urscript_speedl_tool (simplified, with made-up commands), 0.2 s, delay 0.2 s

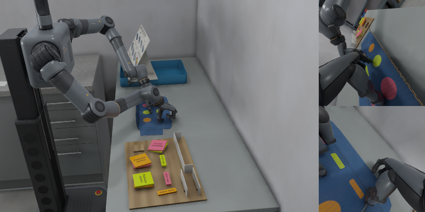R 19 907 1515, -4 100 -2, 91 4 40, 27, tips 17 19 107, 27 80 109, 6 44 74, -13 40 66. L -71 894 1658, 31 95 3, -16 2 99, 72, tips 17 12 121, 29 -107 123, 6 -44 75, -13 -40 67. Base. Camera 909, -1 47 88, 100 3 0

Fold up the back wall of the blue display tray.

right: speedl(in_tool([-0.007, 0.007, -0.006, -0.02, 0.00, 0.02]), a=5)
right: rq_move(194)
right: set_thumb([0.000, 0.000, 0.000])
right: set_index([0.000, -0.008, -0.004])
right: set_middle([0.000, 0.000, 0.000])
right: set_ring([0.000, 0.000, 0.000])
left: speedl(in_tool([0.000, 0.000, 0.000, 0.00, 0.00, 0.00]), a=5)
left: rq_move(105)
left: set_thumb([0.000, 0.000, 0.000])
left: set_index([0.000, 0.000, 0.000])
left: set_middle([0.000, 0.000, 0.000])
left: set_ring([0.000, 0.000, 0.000])
set_base([0.000, 0.000, 0.00])
